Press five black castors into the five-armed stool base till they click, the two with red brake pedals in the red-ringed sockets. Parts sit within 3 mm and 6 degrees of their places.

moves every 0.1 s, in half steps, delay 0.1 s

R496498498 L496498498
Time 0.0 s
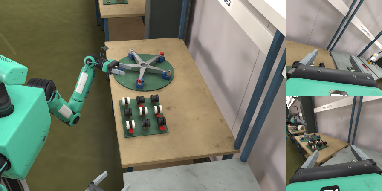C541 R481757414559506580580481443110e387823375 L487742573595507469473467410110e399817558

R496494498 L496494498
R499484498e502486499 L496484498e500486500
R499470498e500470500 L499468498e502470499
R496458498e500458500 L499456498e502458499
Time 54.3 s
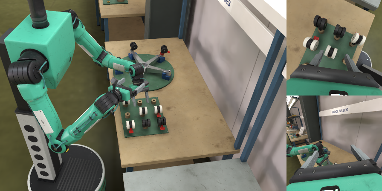C541 R496724529558507581581481444110e403790489 L507804569514592463406500465072e441779658

L522518424499520498500
L515516444499514498500
L509512464500510500500
L507506480
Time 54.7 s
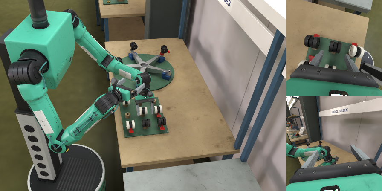C541 R496724528558506581581481444110e403790489 L512808553508592461402500480072e450778645

L501502490
L499500498
hold
hold
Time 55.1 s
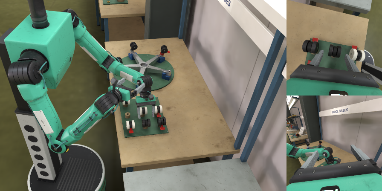C541 R496724528558506581581481444110e403790488 L513809549507592461402500483072e452778642

hold
hold
L499498503
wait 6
L497516495500502500500
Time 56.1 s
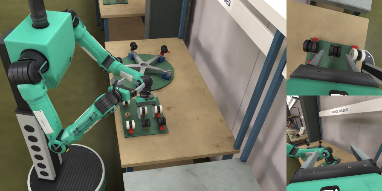C541 R496724528558506581581481444110e403790488 L513809550507592461402500483072e452778642

L496536489
L495552484500502500500
L498554485
L498546489e490508483
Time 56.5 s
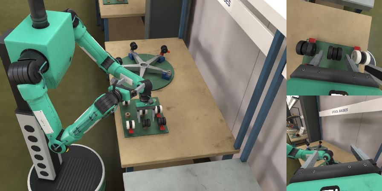C541 R496724528558506581581481444110e403790489 L513817547506592461401500484072e451778640

L499534494e492508486
L500520496e497504490
L499510498
L500504500
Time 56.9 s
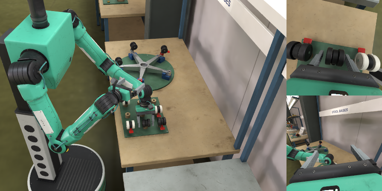C541 R496724528558506581581481444110e403790488 L513824546506592461401500484072e449780638

L498500501
hold
L497498499499502498460
L498498501500502500460
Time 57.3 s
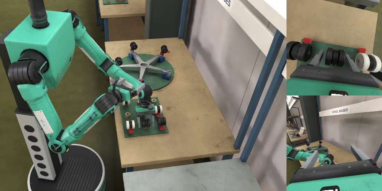C541 R496724528558506581581481444110e403790488 L513825546506592461401500484072e449780638

L498498501500500500460
L498498501500500500481
hold
hold
L500480500
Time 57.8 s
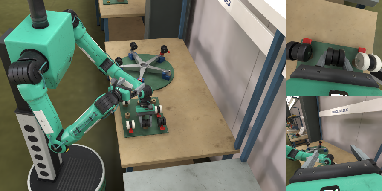C541 R496724528558506581581481444110e403790488 L513825546506592461401500485045e449780638

L499462498500498500500
L499438498500496500500
L501422502499494498500
L506410517499486498500e513490506
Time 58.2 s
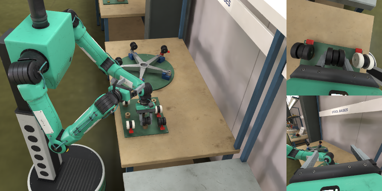C541 R496724528558506581581481444110e403790488 L513818545507592461401500483045e451779638

L514408538499480498500e509490515
L526430566499476498500e504492535
L535458589497472499500e497492549
L538484603498470501500e487496557
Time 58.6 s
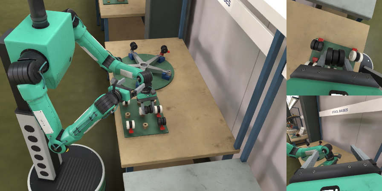C541 R495724528558506581581481444110e403790489 L517800553513591461404501471045e453777643

L540494606499470498500e482496555
L540498606499468498500e479498555
L540496606499466498500e479496550
L537498604499466498500
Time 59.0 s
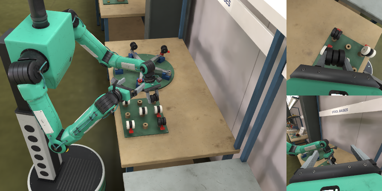C541 R496724529558507581581481444110e403790488 L526799575522591464414501450045e449776655

L538498603499464498500
L538498606499464498500
L539496607501464497500e486494534
L539496607501466497500e487494529
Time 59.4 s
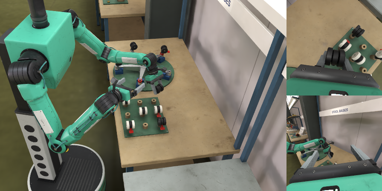C541 R496724529558507581581481444110e403790488 L534799597531590470430500429045e445775665

L538496606499466498500e490492527
L538496606499466498500e494488525
L537498604499468498500e497488523
L537498604499470498500e499488522
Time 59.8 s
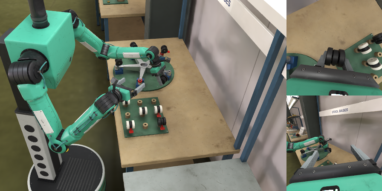C541 R496724529558507581581481444110e403790488 L543798620538590478450500414045e442773672

L536500602499472498500e502486520
L532500593501476497500e506486517
L528500581501482497500e508488514
L521500562502486499500
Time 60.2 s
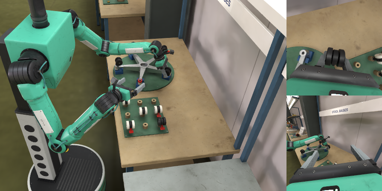C541 R496724529558507581581481444110e403790488 L552799642543589486468500405045e441770676

L514500543500490500500
L508500525
L504498514500498500500
L499496505
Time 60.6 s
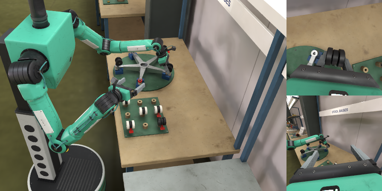C541 R496724529558507581581481444110e403790488 L556800653544589489475500403045e442768678

hold
hold
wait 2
L498496497
L497496495
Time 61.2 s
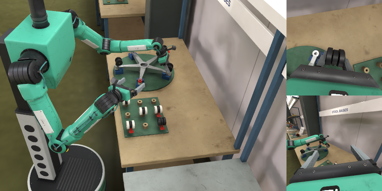C541 R496724529558507581581481444110e403790488 L556800654544589489476500403045e443768679

L497496495
hold
hold
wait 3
L504498514
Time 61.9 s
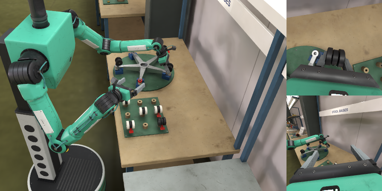C541 R496724529558507581581481444110e403790488 L556800653544589489476500403045e443768678

L512498535
L521500558
L524506572
L522510568e516484504
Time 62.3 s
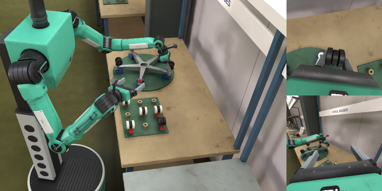C541 R496724529558507581581481444110e403790488 L560801662544589489476500403045e444766680

L517514552
L508518528
L503518512
L499518503
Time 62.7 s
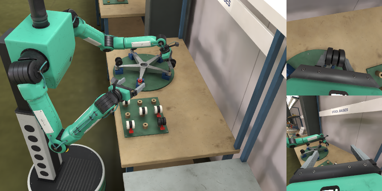C541 R496724529558507581581481444110e403790488 L563805672544589489476500403045e446763681

L497518499
L498518497
L498516497
L497508499
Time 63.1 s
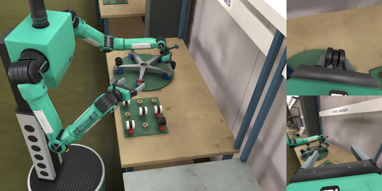C541 R496724529558507581581481444110e403790488 L563809672544589489476500403045e446764680

L496502498499500498500
hold
hold
L497504499
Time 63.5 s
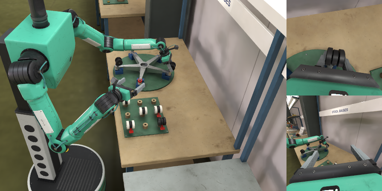C541 R496724529558507581581481444110e403790488 L563810672544589489476500403045e446765680

L497512499
L497516499
L499516498
L497516499
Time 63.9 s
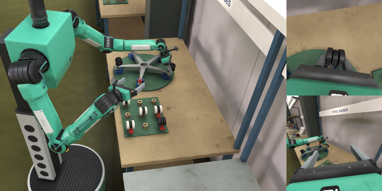C541 R496724529558507581581481444110e403790488 L563813672544589489476500403045e446765680

L496522498
L496530498
L496538498
hold
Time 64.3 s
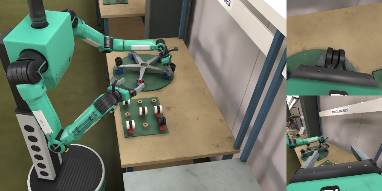C541 R495723528558506581581481444110e403790489 L563814672545589489476500403045e447765679

hold
L496536498
hold
L496534498
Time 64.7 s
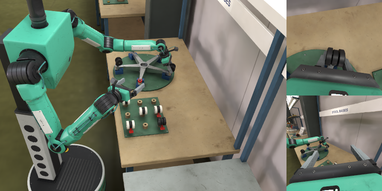C541 R495724528558506581581481444110e403790489 L564814672544589489476500403046e447765679

L496518498
L496502498e497506495
L496496498
L496492498
hold
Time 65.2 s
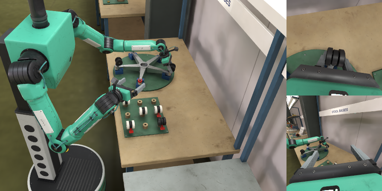C541 R496724529558507581581481444110e403790489 L564814672544589489476500403045e446766679

L496490498
hold
hold
L496496498
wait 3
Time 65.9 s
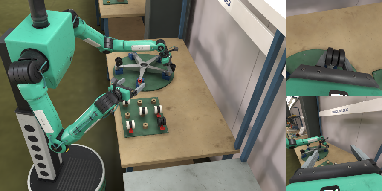C541 R496724529558507581581481444110e403790488 L563814672544589489475500403045e446765679

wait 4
L497496499500500500527
hold
hold
hold
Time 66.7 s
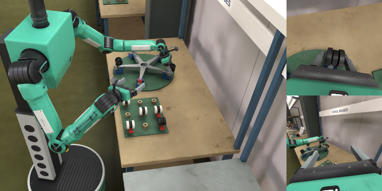C541 R496724529558507581581481444110e403790488 L564813672545589489475500403072e446765679

hold
L498484497
L498460497
L495432491
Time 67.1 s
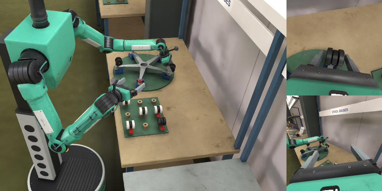C541 R496724529558507581581481444110e403790489 L564812672544589489475500403072e446765679

L492416479500502500500
L487428452500508500500e509494499
L481456418501518502500e508506486
L477482395501524502500e505514478
